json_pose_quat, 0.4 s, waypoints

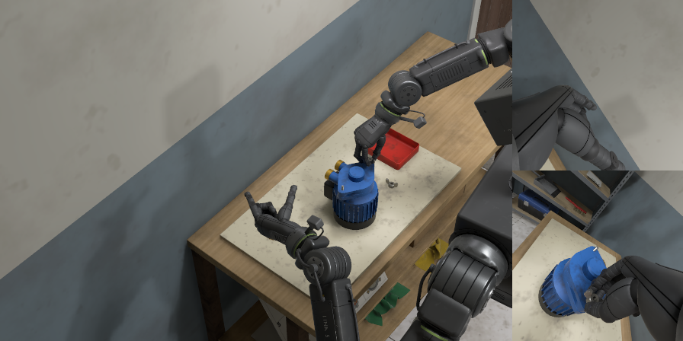R 474 -198 173, 0 0 -100, 44 90 0, 9, tips 13 28 105, 20 49 106, 5 50 105, -8 33 50, -18 33 45. L 484 203 423, 60 -80 7, -80 -59 14, 56, tips 13 8 104, 13 -84 105, 5 -37 62, -9 -34 56, -18 -33 50. Base. Camera -163 1045 1623, 43 -53 -73, -82 -58 -6
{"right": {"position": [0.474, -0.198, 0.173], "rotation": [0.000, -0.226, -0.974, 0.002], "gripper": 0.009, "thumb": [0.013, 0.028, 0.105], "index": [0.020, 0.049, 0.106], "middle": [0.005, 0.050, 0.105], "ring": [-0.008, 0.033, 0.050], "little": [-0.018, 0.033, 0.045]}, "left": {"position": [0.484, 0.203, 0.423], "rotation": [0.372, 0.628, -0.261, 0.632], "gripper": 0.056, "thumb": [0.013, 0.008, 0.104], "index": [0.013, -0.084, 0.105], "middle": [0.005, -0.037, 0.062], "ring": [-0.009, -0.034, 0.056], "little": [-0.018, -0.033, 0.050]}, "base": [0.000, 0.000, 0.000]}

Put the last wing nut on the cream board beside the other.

{"right": {"position": [0.466, -0.204, 0.213], "rotation": [0.000, -0.224, -0.975, 0.003], "gripper": 0.000, "thumb": [0.013, 0.039, 0.102], "index": [0.019, 0.046, 0.105], "middle": [0.005, 0.045, 0.103], "ring": [-0.008, 0.034, 0.048], "little": [-0.018, 0.034, 0.044]}, "left": {"position": [0.483, 0.153, 0.393], "rotation": [0.269, 0.588, -0.442, 0.622], "gripper": 0.031, "thumb": [0.013, -0.016, 0.106], "index": [0.013, -0.063, 0.108], "middle": [0.005, -0.037, 0.060], "ring": [-0.009, -0.034, 0.054], "little": [-0.018, -0.033, 0.048]}}
